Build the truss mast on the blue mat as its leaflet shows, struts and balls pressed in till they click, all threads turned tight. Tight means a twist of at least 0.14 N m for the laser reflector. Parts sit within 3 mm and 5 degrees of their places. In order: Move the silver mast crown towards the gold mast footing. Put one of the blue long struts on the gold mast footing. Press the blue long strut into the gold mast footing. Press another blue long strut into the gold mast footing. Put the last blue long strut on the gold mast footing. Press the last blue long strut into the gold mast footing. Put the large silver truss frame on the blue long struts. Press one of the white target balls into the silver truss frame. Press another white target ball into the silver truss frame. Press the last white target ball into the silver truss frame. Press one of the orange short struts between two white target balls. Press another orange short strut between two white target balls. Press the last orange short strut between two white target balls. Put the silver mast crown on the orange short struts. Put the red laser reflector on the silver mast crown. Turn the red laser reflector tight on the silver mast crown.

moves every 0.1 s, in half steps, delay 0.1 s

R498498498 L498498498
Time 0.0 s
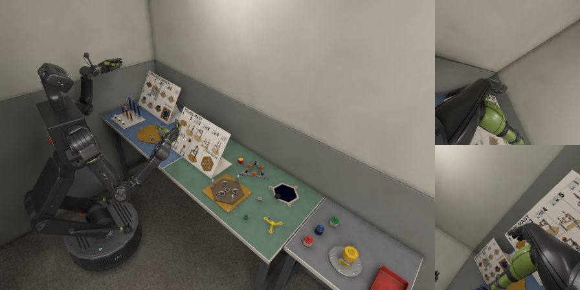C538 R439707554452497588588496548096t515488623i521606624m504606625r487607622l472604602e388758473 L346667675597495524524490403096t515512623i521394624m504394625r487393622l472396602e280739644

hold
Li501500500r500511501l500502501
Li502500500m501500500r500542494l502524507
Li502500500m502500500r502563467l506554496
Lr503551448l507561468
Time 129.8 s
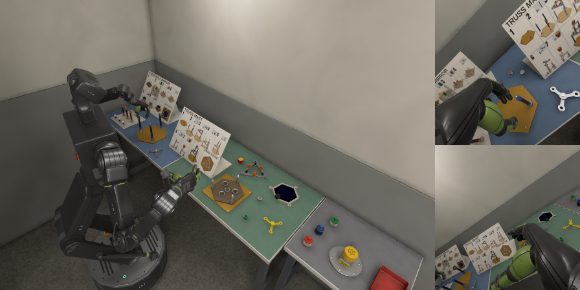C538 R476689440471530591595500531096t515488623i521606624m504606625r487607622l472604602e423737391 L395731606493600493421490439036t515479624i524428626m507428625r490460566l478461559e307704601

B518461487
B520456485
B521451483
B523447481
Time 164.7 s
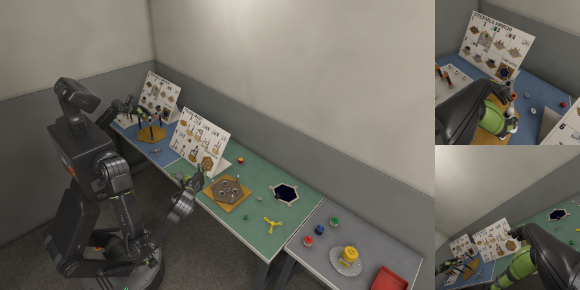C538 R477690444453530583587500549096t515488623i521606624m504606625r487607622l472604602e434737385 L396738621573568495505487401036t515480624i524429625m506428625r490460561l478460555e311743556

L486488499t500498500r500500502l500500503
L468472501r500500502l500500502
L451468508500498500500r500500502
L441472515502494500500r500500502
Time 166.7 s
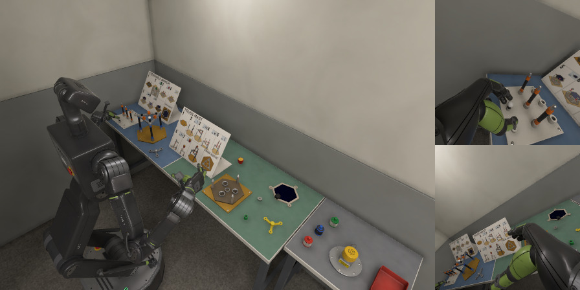C538 R477690444453530583587500549096t515488623i521606624m504606625r487607622l472604602e434737385 L323764658550564559577499436035t516478624i524429625m506428625r490460566l478460559e306750539

L468520517502486502500
L487508507
L498500502
hold
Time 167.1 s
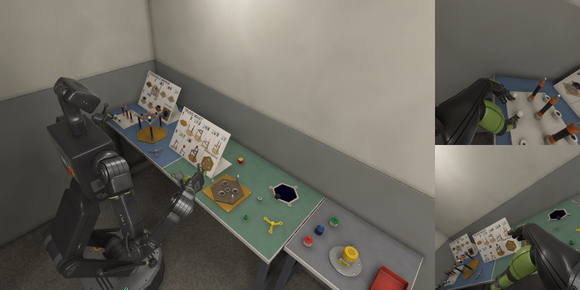C538 R477690444453530583587500549096t515488623i521606624m504606625r487607622l472604602e434737385 L318767660546564562580500441035t516478624i524429625m506428625r490460566l478460559e308751540

hold
hold
L509508511
L516516519
L518520524
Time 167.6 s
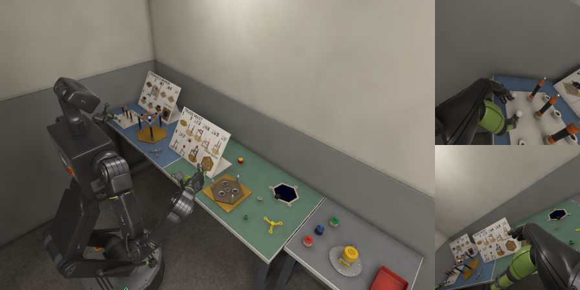C538 R477690444453530583587500549096t515488623i521606624m504606625r487607622l472604602e434737385 L320769662546564562580500441035t516478624i524429625m506428625r490460566l478460559e310751542

L518520524
L518518524
L516518521
L511512513
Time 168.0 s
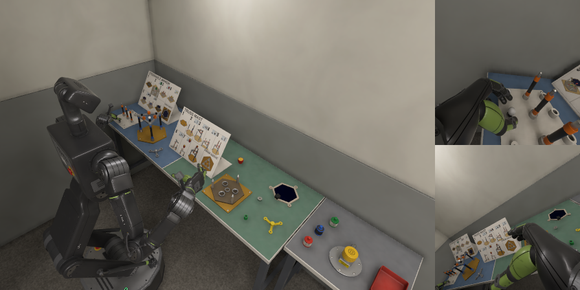C538 R477690444453530583587500549096t515488623i521606624m504606625r487607622l472604602e434737385 L324773667546564562580500440035t516478624i524429625m506428625r490460566l478460559e315750546

hold
hold
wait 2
Lt499495500i500505500m501504500
hold
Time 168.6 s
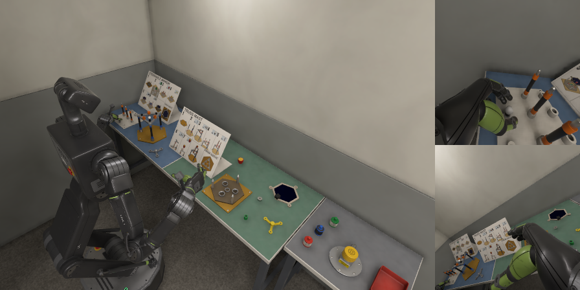C538 R477690444453530583587500549096t515488623i521606624m504606625r487607622l472604602e434737385 L324774668545564562580501441030t515476624i524431626m506430625r490460566l478460559e315750547

Li500506500m500504501
Lt500496500i500506500m500504500
Lt500496500i500506500m500505500
Lt500496500i499506500m500505500
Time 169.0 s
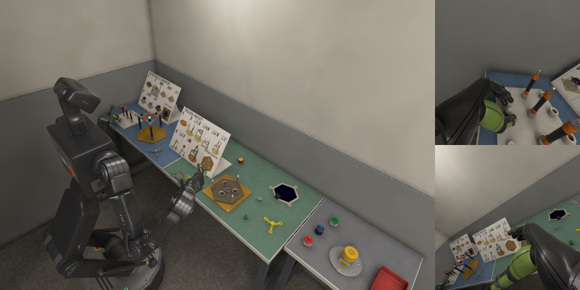C538 R477690444453530583587500549096t515488623i521606624m504606625r487607622l472604602e434737385 L324774667545564562580501441019t515471624i524438626m507436625r490460566l478460559e315750547

Lt500496500i499506500m500505500
Lt500496500i500506500m500505500
Lt500496500i500506500m500505500
Lt500501500i500506500m500500499
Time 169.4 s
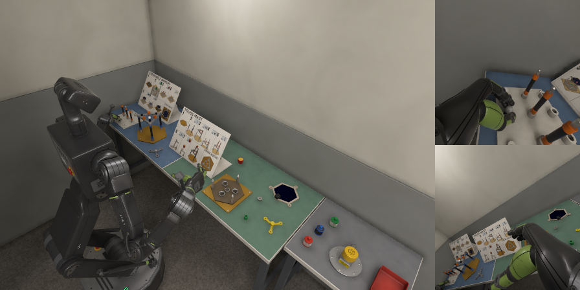C538 R477690444453530583587500549096t515488623i521606624m504606625r487607622l472604602e434737385 L324774667545564562580501441011t515468625i524444626m507440626r490460566l478460559e315750547

Lt500497499i500502499m500502499
Lt501492498i499502499m500503499r500500498l501500498
L500496500t501493498i499500499r500500497
L500478500l500500497
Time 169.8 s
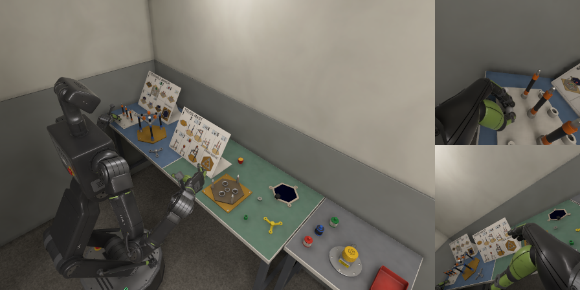C538 R477690444453530583587500549096t515488623i521606624m504606625r487607622l472604602e434737385 L324773667545564562580500441010t515467624i523445626m507440626r490460564l479460558e315750547

L500456500t500495499i500502499r500500497
L500444498r500499498l500500498e486494505
L508444495e488496503
L532446483500502500500
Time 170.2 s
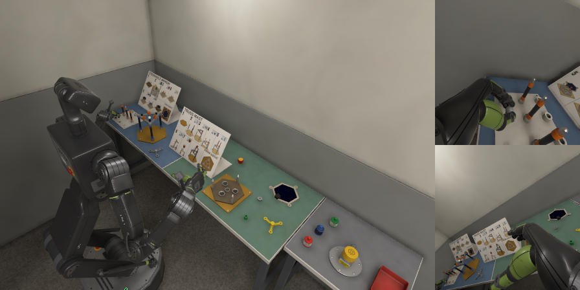C538 R477690444453530583587500549096t515488623i521606624m504606625r487607622l472604602e434737385 L325764667545564562581501441010t515467625i524446625m507440626r490459561l479460556e313749548

L556444473
L573442462502504500500
L582442459502506500500t500494498m499504498r499500499l500499499
L584442459e537506495
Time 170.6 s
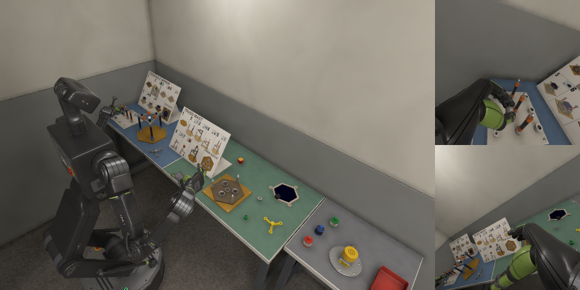C538 R477690444453530583587500549096t515488623i521606624m504606625r487607622l472604602e434737385 L340752660547563562579501439009t515467624i524446625m507440626r490459561l479460555e319751546

L584442459500504498500r500499498e538502501
L584442459500506498500l500500499
L584444459
L584440459500504500500
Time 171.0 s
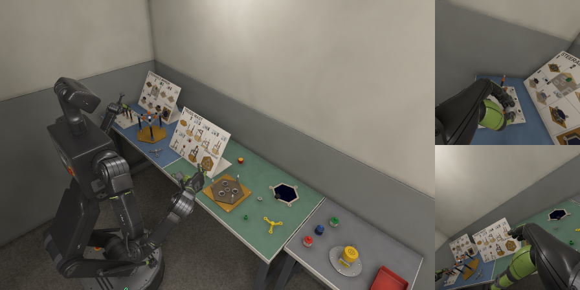C538 R477690444453530583587500549096t515488623i521606624m504606625r487607622l472604602e434737385 L358739651549563560577501437009t515467624i524446625m506440625r490458559l478460554e329751546

L584442459500506500500
L586446461500506500500e551490514
L591454468500506500500e551486518
L598470482e538480527
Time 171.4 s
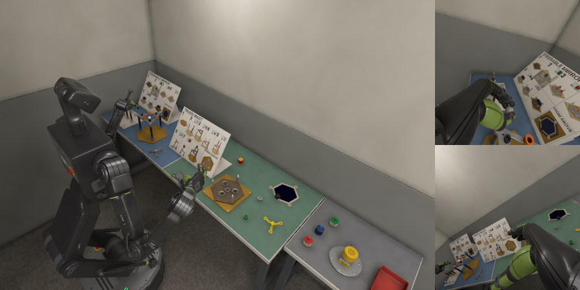C538 R477690444453530583587500549096t515488623i521606624m504606625r487607622l472604602e434737385 L380727642551563559575502434009t515467624i524446625m506440625r490458559l478460554e341749549

L603488497500504498500e540478523
L600504506500504498500e534478523
L589516512500506498500e524478522
L555528511e511490509
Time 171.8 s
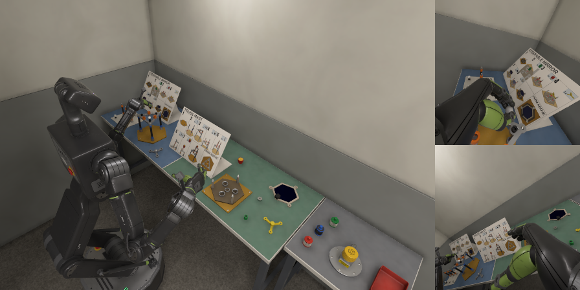C538 R477690444453530583587500549096t515488623i521606624m504606625r487607622l472604602e434737385 L399728643553562558573501432009t515467624i524446625m506440625r490458559l478460554e348744554

L524536504e501504494
L506526501
hold
hold
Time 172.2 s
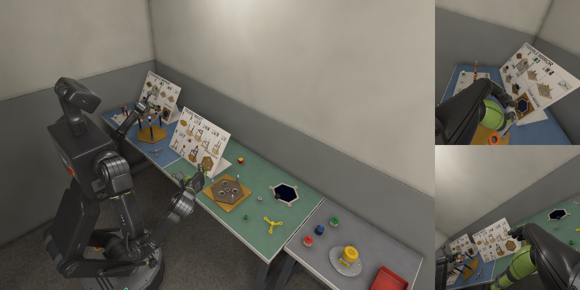C538 R477690444453530583587500549096t515488623i521606624m504606625r487607622l472604602e434737385 L402734643553562557573501431009t515467624i524446625m506440625r490458559l478460554e348745553

hold
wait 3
L494498499
hold
hold
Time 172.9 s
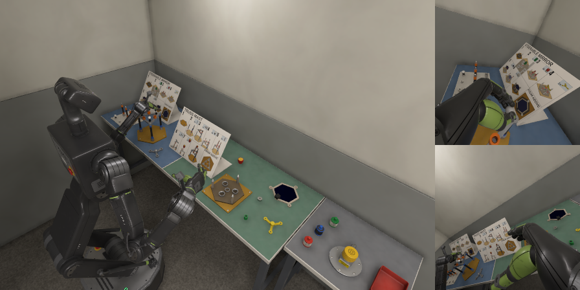C538 R477690444453530583587500549096t515488623i521606624m504606625r487607622l472604602e434737385 L402734643553562557573501431009t515467624i524446625m506440625r490458559l478460554e348745553

hold
L502502502494500501500
L504504502488500503500
L504500502490500503500
hold
